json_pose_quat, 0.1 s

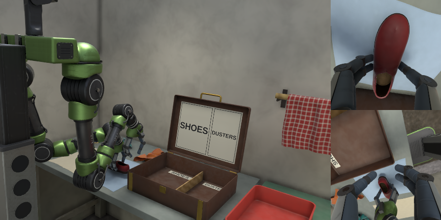R 435 -174 979, 0 0 -100, -97 26 0, 40, tips 0 -29 145, 12 28 147, -12 28 147. L 499 -3 834, 0 0 -100, 99 10 0, 48, tips 0 33 145, 12 -33 146, -12 -33 146. Base. Camera -603 -1075 1532, 80 56 -23, 58 -81 5
{"right": {"position": [0.435, -0.174, 0.979], "rotation": [0.002, -0.608, 0.794, 0.000], "gripper": 0.040, "thumb": [0.000, -0.029, 0.145], "index": [0.012, 0.028, 0.147], "middle": [-0.012, 0.028, 0.147]}, "left": {"position": [0.499, -0.003, 0.834], "rotation": [0.000, -0.671, -0.742, 0.001], "gripper": 0.048, "thumb": [0.000, 0.033, 0.145], "index": [0.012, -0.033, 0.146], "middle": [-0.012, -0.033, 0.146]}, "base": [0.000, 0.000, 0.000]}

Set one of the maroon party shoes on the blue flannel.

{"left": {"position": [0.499, -0.004, 0.817], "rotation": [0.000, -0.671, -0.741, 0.001], "gripper": 0.034, "thumb": [0.000, 0.022, 0.143], "index": [0.012, -0.025, 0.145], "middle": [-0.012, -0.025, 0.145]}}
